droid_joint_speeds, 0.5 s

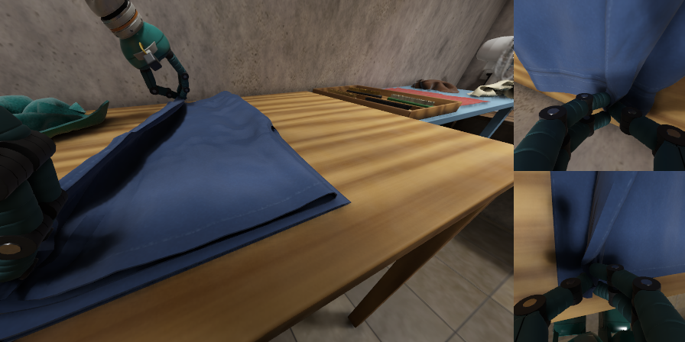R joints 169 1 -113 104 140 -51 172, 258 110 842, 6 -23 -97, 28 -93 24, 0, tips 0 -15 144, 12 -2 144, -12 -1 145. L joints 87 51 -50 84 65 -64 -25, 694 109 846, 49 -33 -81, -15 88 -45, 0, tips 0 19 144, 12 4 144, -12 6 144. Torso joints 384. Base. Head -9 34. Camera 183 -13 926, 82 -12 -56, -15 -99 0

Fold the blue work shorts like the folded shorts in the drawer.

[0.00, 0.00, 0.00, 0.00, 0.00, 0.00, 0.00, 1.00, 0.000, 0.000, 0.000, 0.000, 0.000, 0.000, 0.000, 0.000, 0.000, 0.00, 0.00, 0.00, 0.00, 0.00, 0.00, 0.00, 1.00, 0.000, 0.000, 0.000, 0.000, 0.000, 0.000, 0.000, 0.000, 0.000, 0.000, 0.000, 0.000, 0.000, 0.00, 0.00]
